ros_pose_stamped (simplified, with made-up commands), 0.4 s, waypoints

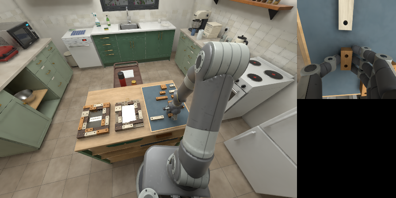R 474 -28 37, 7 1 -100, 98 21 7, 27, tips 0 -27 176, 30 22 178, 0 23 178, -30 22 178. Base. Camera 16 160 815, 63 3 -78, 4 -100 0
pose: {position: {x: 0.4737, y: -0.0285, z: 0.0367}, orientation: {x: 0.630, y: 0.776, z: 0.028, w: 0.023}}
gripper: {position: 0.0268}
thumb: {thumb_x: 0.0000, thumb_y: -0.0268, thumb_z: 0.1758}
index: {index_x: 0.0303, index_y: 0.0221, index_z: 0.1783}
middle: {middle_x: 0.0000, middle_y: 0.0233, middle_z: 0.1778}
ring: {ring_x: -0.0303, ring_y: 0.0224, ring_z: 0.1783}
base: {forward: 0.0000, left: 0.0000, turn_left: 0.000}

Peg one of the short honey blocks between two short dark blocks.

pose: {position: {x: 0.4737, y: -0.0285, z: 0.0467}, orientation: {x: 0.632, y: 0.774, z: 0.031, w: 0.022}}
gripper: {position: 0.0114}
thumb: {thumb_x: 0.0000, thumb_y: -0.0223, thumb_z: 0.1744}
index: {index_x: 0.0303, index_y: 0.0189, index_z: 0.1780}
middle: {middle_x: 0.0000, middle_y: 0.0214, middle_z: 0.1778}
ring: {ring_x: -0.0303, ring_y: 0.0192, ring_z: 0.1780}
